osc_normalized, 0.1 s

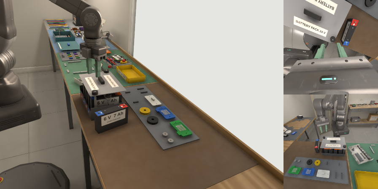R 368 -283 1084, 0 0 -100, 22 -98 0, 40. Base. Camera -27 -1010 1433, 60 64 -48, 75 -66 8

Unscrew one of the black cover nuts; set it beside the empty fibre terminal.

[-0.007, -0.019, -0.073, 0.004, 0.001, -0.255, 0.27, 0.000, 0.000, 0.000]
